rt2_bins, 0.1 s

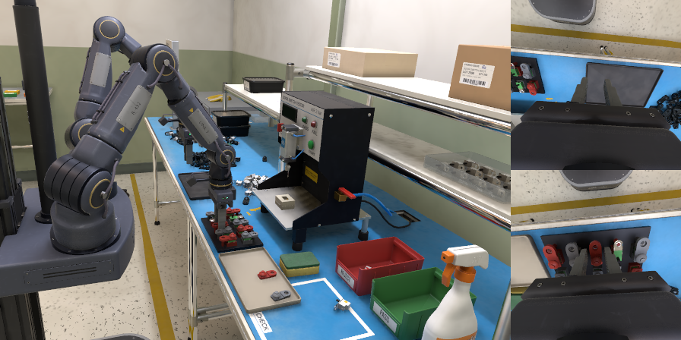R 431 -27 41, 0 0 -100, -2 100 0, 31. L 390 272 153, 0 0 -100, -2 100 0, 30. Base. Camera 139 -1120 622, 32 88 -34, 94 -33 5

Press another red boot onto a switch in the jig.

0 128 128 128 128 128 128 171 128 128 128 128 128 128 185 128 128 128
